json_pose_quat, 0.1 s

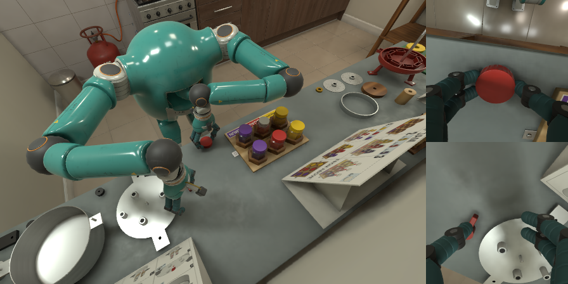R 534 -186 902, -1 0 -100, 61 -79 -1, 62, tips 0 -40 145, 12 38 146, -12 39 147. L 335 -13 824, 3 -2 -100, -8 100 -2, 40, tips 0 28 144, 12 -29 146, -12 -30 146. Base. Camera 767 -181 1464, -53 24 -82, 49 87 -6
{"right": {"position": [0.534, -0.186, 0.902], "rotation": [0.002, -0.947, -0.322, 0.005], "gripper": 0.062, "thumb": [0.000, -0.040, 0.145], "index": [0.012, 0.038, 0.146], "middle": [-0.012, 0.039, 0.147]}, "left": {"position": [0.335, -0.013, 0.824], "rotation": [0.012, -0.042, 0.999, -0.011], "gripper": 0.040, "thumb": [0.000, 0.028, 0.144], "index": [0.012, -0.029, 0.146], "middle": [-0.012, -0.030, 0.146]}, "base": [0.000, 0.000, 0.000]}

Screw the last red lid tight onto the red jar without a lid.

{"right": {"position": [0.534, -0.185, 0.903], "index": [0.012, 0.039, 0.146]}, "left": {"position": [0.339, -0.002, 0.844], "rotation": [0.011, -0.124, 0.992, -0.011], "gripper": 0.026, "thumb": [0.000, 0.005, 0.136], "index": [0.012, -0.010, 0.141], "middle": [-0.012, -0.009, 0.141]}}
